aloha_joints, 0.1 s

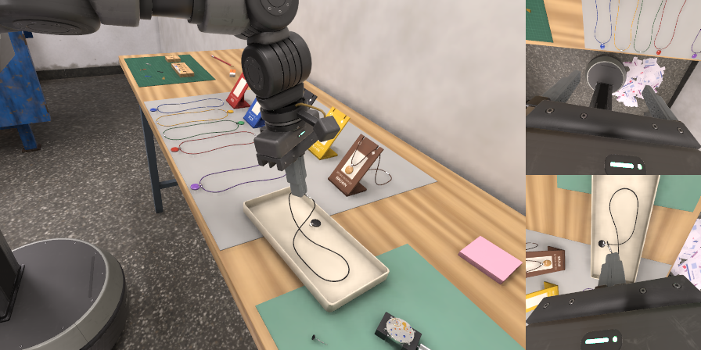R joints 108 40 -122 55 -69 12 -15, 673 -529 966, 25 -13 -96, -84 -53 -14, 0. L joints 152 -6 -133 97 -29 55 -159, 457 2 1152, 0 0 -100, 0 -100 0, 110. Torso joints 694. Camera 446 -924 1301, 31 76 -57, 94 -33 7
[2.645, -0.113, -2.321, 1.700, -0.508, 0.954, -2.780, 1.00, 1.879, 0.703, -2.125, 0.951, -1.202, 0.204, -0.268, 0.00, 0.694]

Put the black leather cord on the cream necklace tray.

[2.645, -0.113, -2.321, 1.700, -0.508, 0.954, -2.780, 1.00, 1.811, 0.636, -2.118, 0.885, -1.236, 0.288, -0.262, 0.00, 0.694]
